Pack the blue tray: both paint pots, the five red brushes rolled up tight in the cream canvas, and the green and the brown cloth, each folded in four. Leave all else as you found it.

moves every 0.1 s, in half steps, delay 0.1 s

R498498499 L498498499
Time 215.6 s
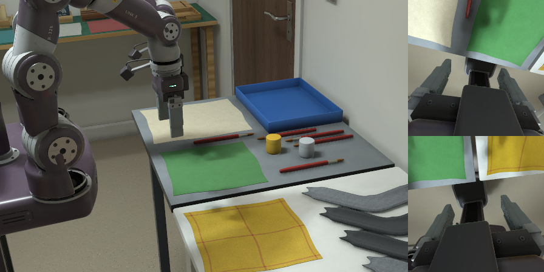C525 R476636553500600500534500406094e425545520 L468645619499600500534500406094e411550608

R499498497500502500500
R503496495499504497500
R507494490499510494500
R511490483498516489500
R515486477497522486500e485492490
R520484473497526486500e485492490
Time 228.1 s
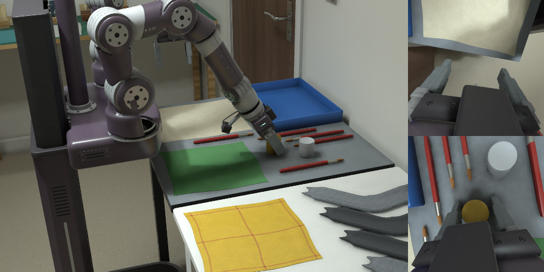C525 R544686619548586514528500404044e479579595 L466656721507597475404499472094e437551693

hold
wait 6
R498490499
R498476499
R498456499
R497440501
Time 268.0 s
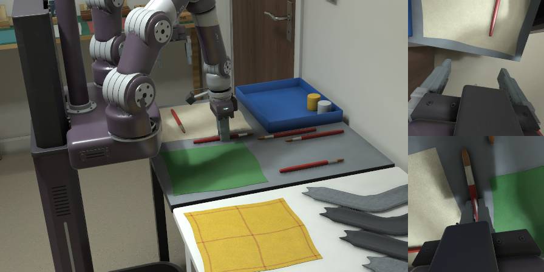C525 R507687641505600502526500403011e484565620 L466656721507597475404499472094e437551693

R496442499
R491444506500490500500
R484458513500480500500
R479476522500470500500
R475492527500464500500
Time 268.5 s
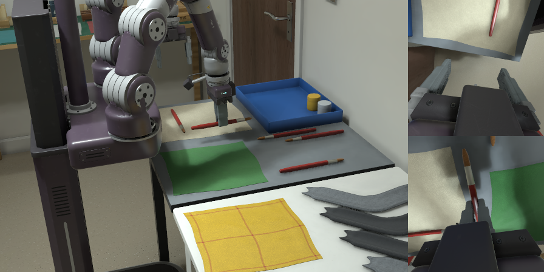C525 R505675644505600502535500406011e477558615 L466656721507597475404499472094e437551693

R474500529500460500500
R473502530500460500500
R473500530500462500500
R473500530500462500500
R473500527502460501500
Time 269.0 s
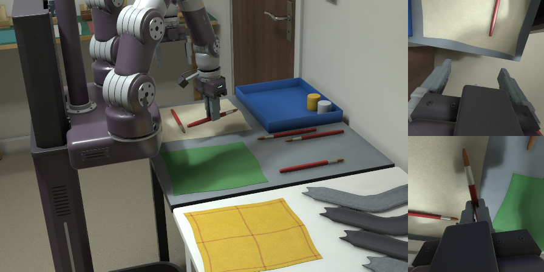C525 R498675652505600503565500424011e474559619 L466656721507597475404499472094e437551693

R473500527502460501500
R473500527500462500500
R473500530500462500500
R473500530500462500500
R473500530502462501500
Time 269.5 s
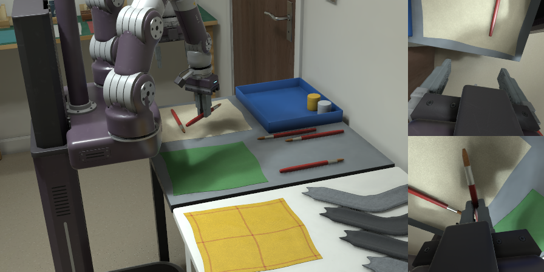C525 R491675660503600504587500451011e471560624 L466656721507597475404499472094e437551693

R473500527502462501500
R473498527502460501500
R474498529500460500500
R471500529500462500500
R471500529500462500500
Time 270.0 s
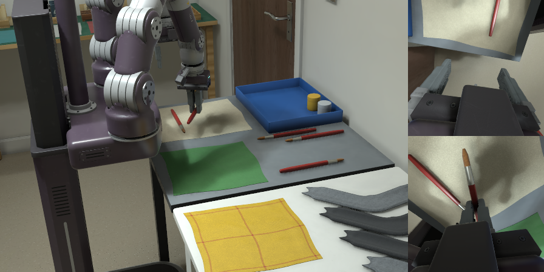C525 R485676668501600505599500485011e467562628 L466656721507597475404499472094e437551693

R473500527502462501500
R474502529503462499500
R473508527501462498500
R471522522500470500500
R472536513500480500500
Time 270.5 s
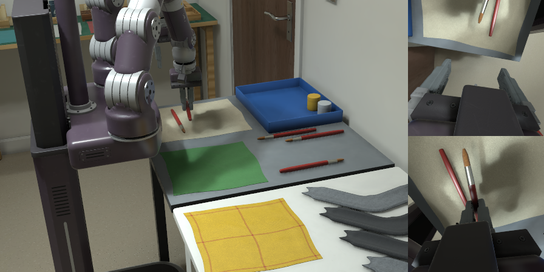C525 R478677676500600505598499519011e464565633 L466656721507597475404499472094e437551693

R478536507502488501500
R486526503502494501500
R494512501
hold
R498498499
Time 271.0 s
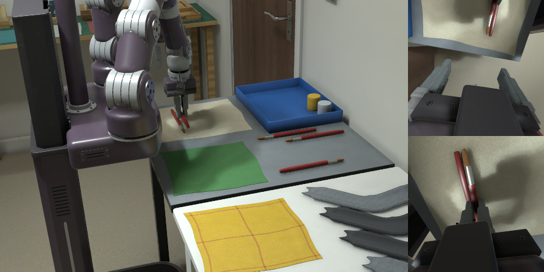C525 R474684678499600505596500527011e464569637 L466656721507597475404499472094e437551693

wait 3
R499500497
R499502497
R498504499500498500500
R498506499
R498506499
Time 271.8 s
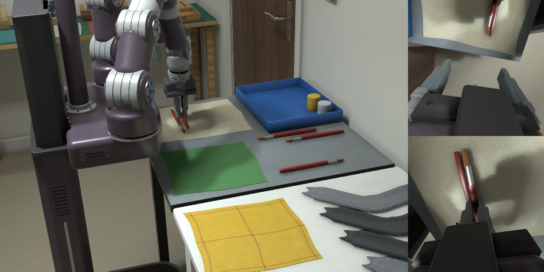C525 R473685678499600505596500527011e464570637 L466656721507597475404499472094e437551693

hold
R499502497
R499500497
hold
hold
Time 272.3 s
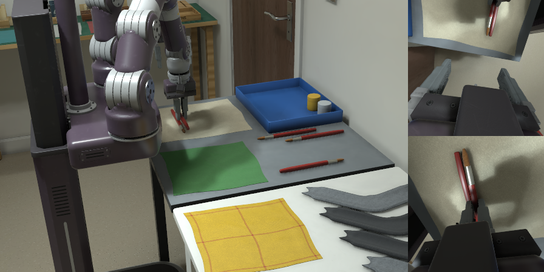C525 R473686678499600505596500527011e464570637 L466656721507597475404499472094e437551693

R501500498500500500505
R501498498
hold
hold
hold
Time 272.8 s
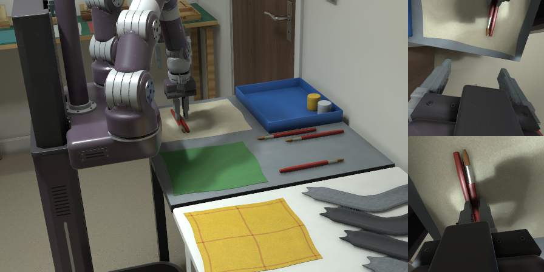C525 R474686678499600505596500527016e464570637 L466656721507597475404499472094e437551693

hold
hold
hold
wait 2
R498488499
R499476497
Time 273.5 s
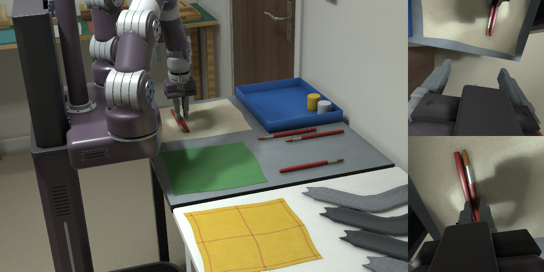C525 R474685678499600505596500527016e464570637 L466656721507597475404499472094e437551693

R502456494
R508446488500502500500
R526454474500512500500
R548472455500524500503
R563488441500532500500
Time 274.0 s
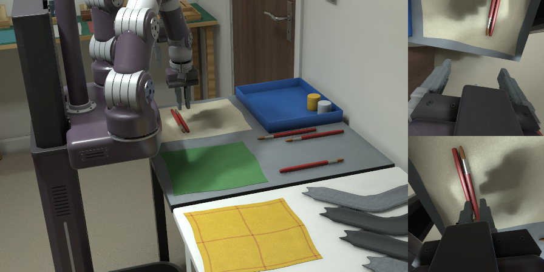C525 R479675673499600506598500519019e465562629 L466656721507597475404500472094e437551693

R569496435498536499500
R571498434498536499500
R573498433498536499500
R571500432500534500500
R573500433500534500500
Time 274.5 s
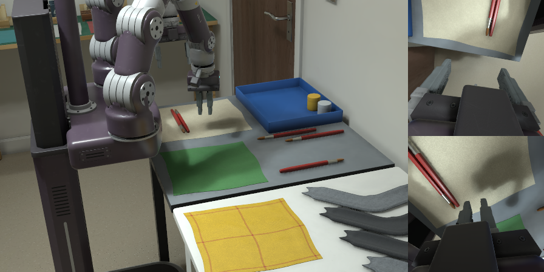C525 R497674656500600506599500488019e474559620 L466656721507597475404500472094e437551693

R573500433498534499500
R571500432498536499500
R571498432498536499500
R572498430499536497503
R574500431499534497500
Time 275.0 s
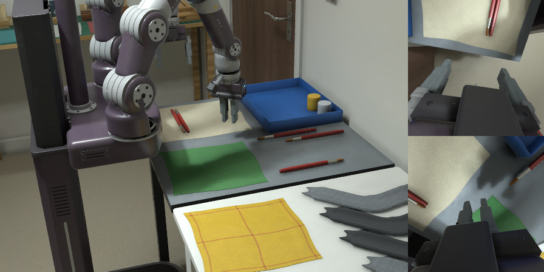C525 R516674639502600506591501458022e484559611 L466656721507597475404500472094e437551693

R573500433498534499500
R573498433498536499500
R573498433498536499500
R571500432498534499500
R572500430498534499500
